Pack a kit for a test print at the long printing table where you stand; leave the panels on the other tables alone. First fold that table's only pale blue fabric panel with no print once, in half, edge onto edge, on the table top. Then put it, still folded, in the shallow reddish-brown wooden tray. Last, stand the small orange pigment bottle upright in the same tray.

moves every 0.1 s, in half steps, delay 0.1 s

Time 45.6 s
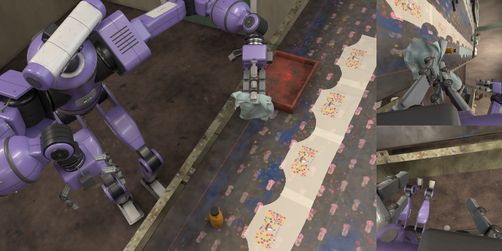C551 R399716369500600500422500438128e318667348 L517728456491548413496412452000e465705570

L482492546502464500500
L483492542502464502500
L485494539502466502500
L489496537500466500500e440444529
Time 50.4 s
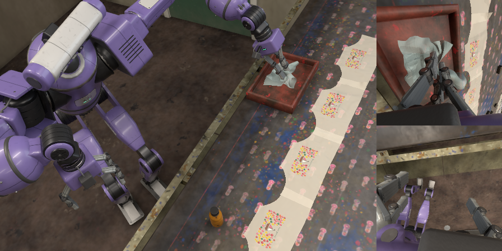C551 R399716369500600500422500438128e318667348 L554755506544586475575450458000e461682573

L510522495505500512500
L504512498502500506500
L500504500
hold
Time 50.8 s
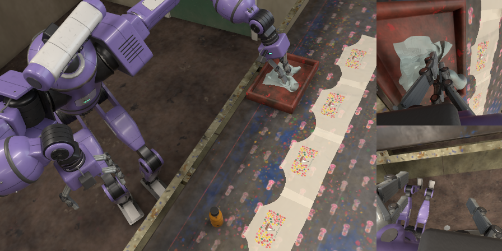C551 R399716369500600500422500438128e318667348 L555759505538590478578456456000e468681568

hold
hold
L504496498500500500526
L508492495500500500540
L507490493
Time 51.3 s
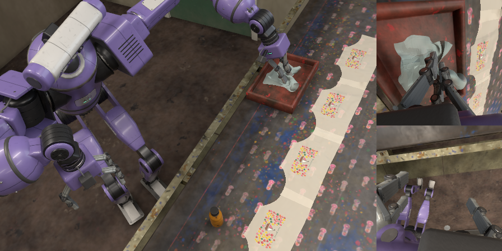C551 R399716369500600500422500438128e318667348 L556759505538590478578456456000e468681568

L508488495
L506488496
L504488498500500502500
L500480500502500506500
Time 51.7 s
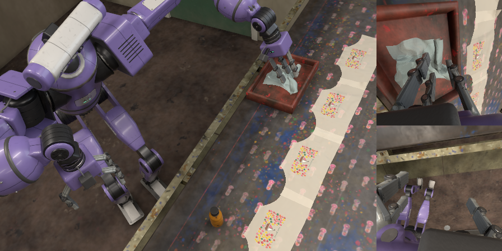C551 R399716369500600500422500438128e318667348 L557756504538590478578457456040e469681567

L498468502507500509500e509482487
L495456506511500517500
L493448509514500523500
L493444511516500529500
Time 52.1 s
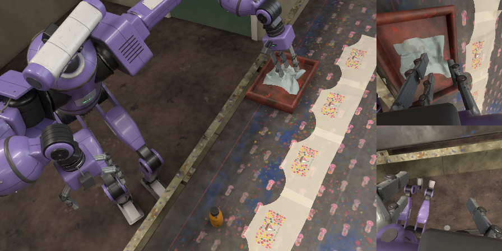C551 R399716369500600500422500438128e318667348 L556748505528595484582467453040e471678564

L493446511517500531500
L493454509514500527500
L495466508512500519500
L496482504507500509500
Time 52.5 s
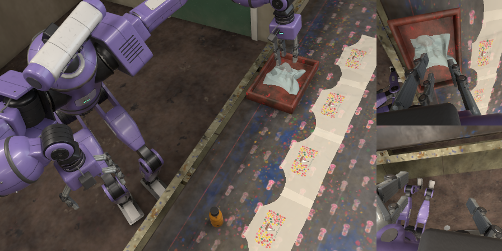C551 R399716369500600500422500438128e318667348 L555737507508599494586490451040e477675556

L500494502
hold
hold
L498512502502500502474
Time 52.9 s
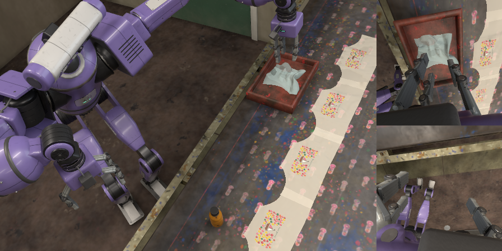C551 R399716369500600500422500438128e318667348 L555736507506600496587493451040e479674553

L495526506502502502500
L491542513502506502500
L488552519500506502500
L486558519500506502500
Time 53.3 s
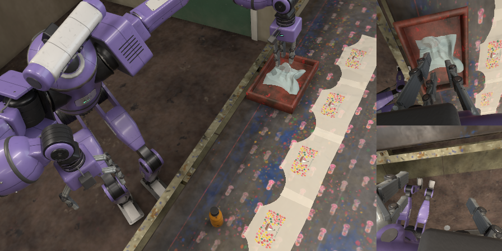C551 R399716369500600500422500438128e318667348 L553743509504600498585495448019e479675554

L485560517502508504500e496500504
L487556515502508504500e498496500
L491550513e500500500
L495538508500502500500e502500498
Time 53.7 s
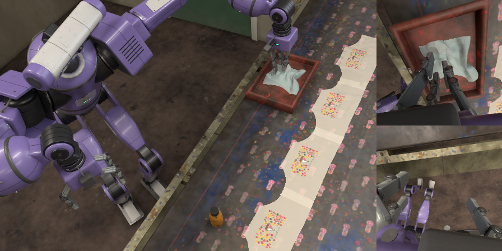C551 R399716369500600500422500438128e318667348 L550755513502600498583497444014e478675555

L498526502
L498520500
L500516498
L496510494500498500500
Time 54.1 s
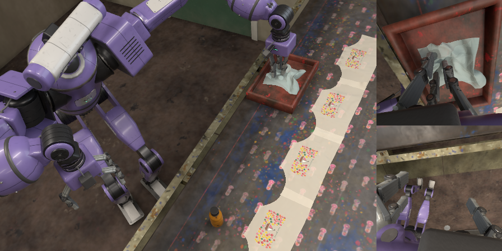C551 R399716369500600500422500438128e318667348 L550761514502600499582498443014e478675554

L491504491500494500500
L489504489500492500500
L489504489500492500500
L489504489500492500500
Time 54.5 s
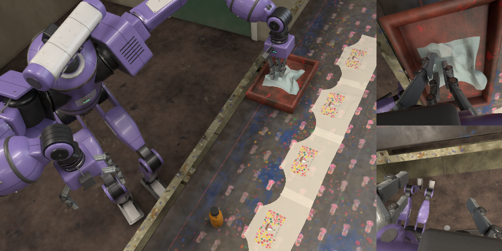C551 R399716369500600500422500438128e318667348 L548762512502600499585497447014e478675554

L487504489500492502500
L487504487500492502500
L489504487500492500500
L489504489500494500500e497506506
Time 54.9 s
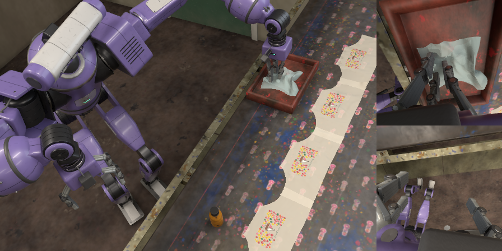C551 R399716369500600500422500438128e318667348 L546762509502600499588498452014e478675555

L489504489500494500500e497512508
L493504493
L496504498
hold
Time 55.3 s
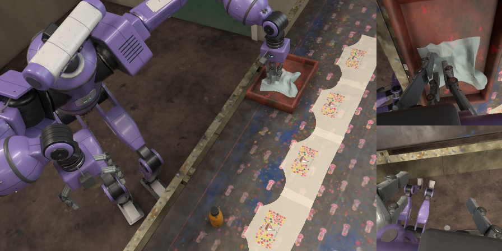C551 R399716369500600500422500438128e318667348 L544762507502600499589497455014e477677556

hold
L500500502
L500498502
L498498498
L496498494
L493498493
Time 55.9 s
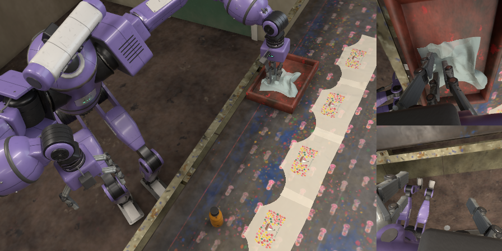C551 R399716369500600500422500438128e318667348 L544762507502600499589498455014e477677556

L493500491
L493500491
L493500493
L496500496
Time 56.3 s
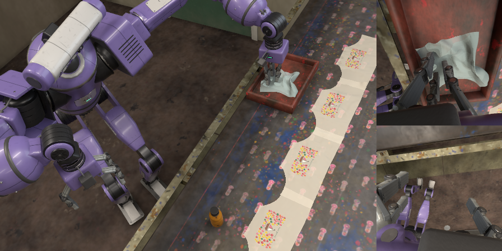C551 R399716369500600500422500438128e318667348 L542761505502600499589498455014e477677556

hold
hold
L500486500
L502470502500496500533
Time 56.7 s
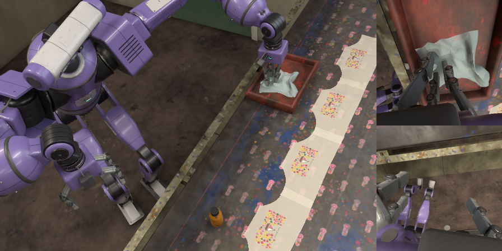C551 R399716369500600500422500438128e318667348 L542761505502600499589498455014e477677556

L512450505500490502500
L525438512502484506540
L542448519502486504540
L552464522500492502540
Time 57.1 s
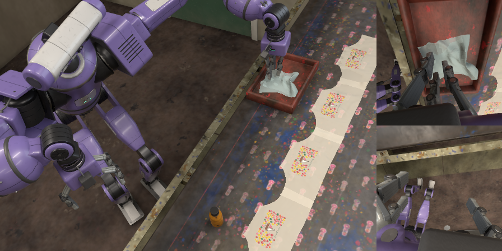C551 R399716369500600500422500438128e318667348 L544751506500600500592500462018e477677556

L546478520500498500537
L533486513502500500500
L519494506
hold
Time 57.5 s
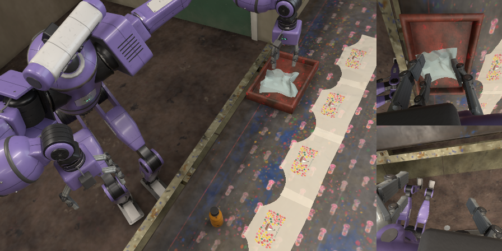C551 R399716369500600500422500438128e318667348 L554745511499600500594501465062e481676551

hold
hold
hold
hold
L502514498500490498497
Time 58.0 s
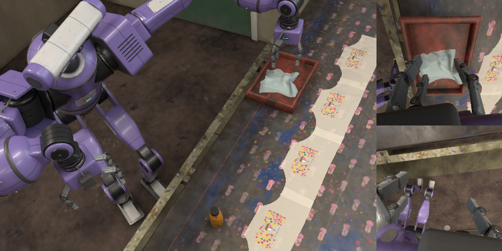C551 R399716369500600500422500438128e318667348 L555745511499600500594501465070e481675550

L503532494500480498493
L503544488498474498500
L501550488498474498500e507494487
L496542494500482498500
